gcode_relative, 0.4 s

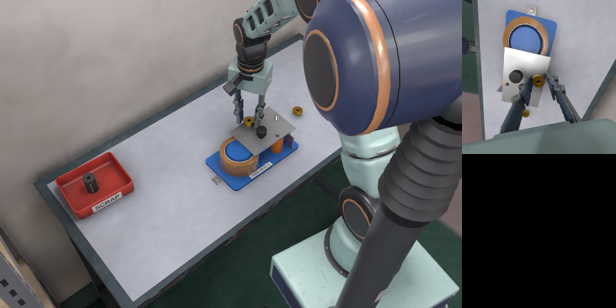R 512 -23 93, 1 0 -100, 77 64 0, 37. Base. Camera -235 428 997, 56 -30 -77, -47 -88 0

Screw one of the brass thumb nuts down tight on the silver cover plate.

G91 G1 X0.0 Y0.0 Z0.0 A-0.2 B0.4 C51.2 S36.9
